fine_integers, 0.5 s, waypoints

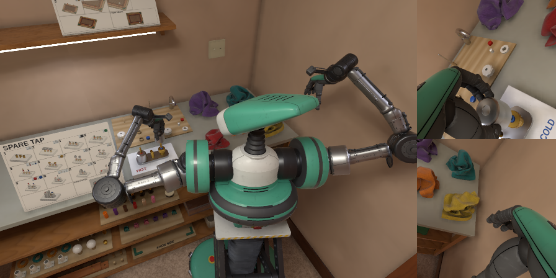R 301 -282 387, 0 0 -100, 100 0 0, 96, tips 15 -12 123, 21 106 124, 4 106 125, -13 107 122, -28 104 102. L 361 387 173, 0 0 -100, -99 16 0, 39, tips 15 -17 124, 24 -71 126, 7 -72 126, -10 -43 56, -22 -41 51. Base. Camera -545 193 920, 75 -4 -66, -5 -100 0
30065,-28217,38700,22203,22203,-30,9600,1496,-1206,12306,2111,10566,12424,395,10633,12532,-1254,10669,12163,-2815,10436,10223,36116,38675,17320,20339,-23907,-61,3890,1450,-1732,12439,2434,-7055,12558,661,-7189,12551,-996,-4295,5604,-2178,-4149,5125,0,0,0

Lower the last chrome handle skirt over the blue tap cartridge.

30072,-28225,38695,22204,22204,-32,9600,1492,-1200,12307,2112,10562,12425,393,10631,12533,-1256,10666,12164,-2816,10434,10224,36186,38535,13435,20392,-23971,-52,2396,1534,-3620,12050,2295,-6186,12370,653,-6253,12250,-1007,-4320,5576,-2116,-4077,5208,-2,-3,5
